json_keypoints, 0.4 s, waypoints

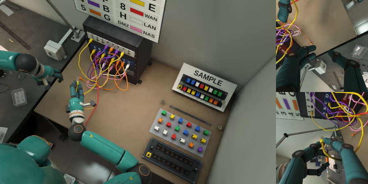R 471 46 244, 79 60 -12, -1 -18 -98, 12, tips 0 -8 145, 12 10 145, -12 33 146. L 451 166 211, 23 0 -97, -76 62 -18, 31, tips 0 25 145, 12 -24 147, -12 -24 146. Base. Camera 162 -395 1171, 40 17 -90, 46 -89 3
{"right": {"points": [375.7, -25.0, 259.0, 471.2, 49.3, 260.3, 470.8, 43.4, 228.5], "thumb": [0.0, -7.9, 144.8], "index": [11.5, 10.4, 144.8], "middle": [-11.5, 32.6, 146.4]}, "left": {"points": [422.5, 165.7, 327.5, 431.0, 181.9, 206.1, 470.1, 149.9, 215.5], "thumb": [0.0, 24.8, 145.4], "index": [11.5, -23.7, 146.9], "middle": [-11.5, -23.7, 146.3]}, "base": [0.0, 0.0, 0.000]}

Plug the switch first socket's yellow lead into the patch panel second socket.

{"right": {"points": [409.1, 4.6, 324.7, 518.7, 51.9, 309.3, 512.7, 55.7, 290.6], "thumb": [0.0, 7.3, 137.3], "index": [11.5, -11.2, 133.1], "middle": [-11.5, 32.9, 146.1]}, "left": {"points": [413.4, 209.6, 314.1, 452.5, 229.0, 199.5, 472.2, 182.8, 209.8], "thumb": [0.0, 24.7, 145.4], "index": [11.5, -23.6, 146.8], "middle": [-11.5, -23.8, 146.2]}}
